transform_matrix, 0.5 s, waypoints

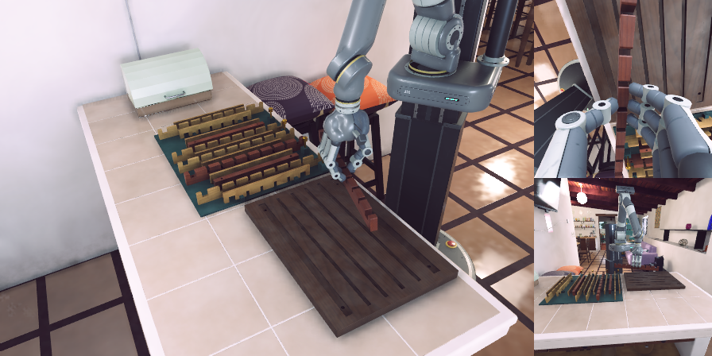R 468 -102 136, -2 0 -100, 66 -75 -1, 13, tips 0 -19 175, 30 17 178, 0 17 178, -30 17 178. Base. Camera 1379 244 794, -68 -45 -58, -51 86 -6
matrix: 0.749 0.662 -0.020 0.468 0.662 -0.749 -0.002 -0.102 -0.017 -0.012 -1.000 0.136; gripper: 0.013; thumb: 0.000 -0.019 0.175; index: 0.030 0.017 0.178; middle: 0.000 0.017 0.178; ring: -0.030 0.017 0.178
base: 0.000 0.000 0.000

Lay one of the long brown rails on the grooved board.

matrix: 0.564 0.826 -0.026 0.503 0.826 -0.564 0.007 0.006 -0.009 -0.025 -1.000 0.118; gripper: 0.000; thumb: 0.000 -0.007 0.170; index: 0.030 0.011 0.176; middle: 0.000 0.011 0.176; ring: -0.030 0.011 0.176
